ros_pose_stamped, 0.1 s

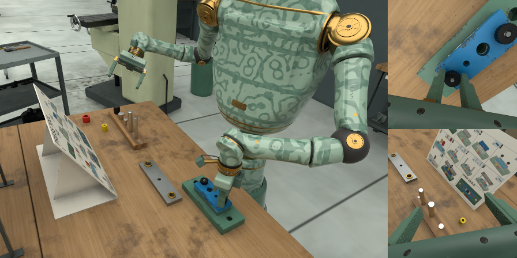R 272 -483 238, 74 36 -57, 62 -70 37, 110. L 372 132 68, 0 0 -100, -95 -30 0, 26. Base. Camera 935 440 699, -67 -53 -52, -66 75 8
right_pose: {position: {x: 0.2721, y: -0.4830, z: 0.2381}, orientation: {x: 0.795, y: 0.390, z: 0.465, w: 0.005}}
right_gripper: {position: 0.1100}
left_pose: {position: {x: 0.3722, y: 0.1318, z: 0.0678}, orientation: {x: -0.807, y: 0.590, z: 0.001, w: 0.002}}
left_gripper: {position: 0.0256}
base: {forward: 0.0000, left: 0.0000, turn_left: 0.000}

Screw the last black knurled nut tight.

right_pose: {position: {x: 0.2719, y: -0.4829, z: 0.2382}, orientation: {x: 0.795, y: 0.390, z: 0.465, w: 0.005}}
left_pose: {position: {x: 0.3714, y: 0.1316, z: 0.0675}, orientation: {x: -0.803, y: 0.596, z: 0.001, w: 0.002}}
left_gripper: {position: 0.0218}
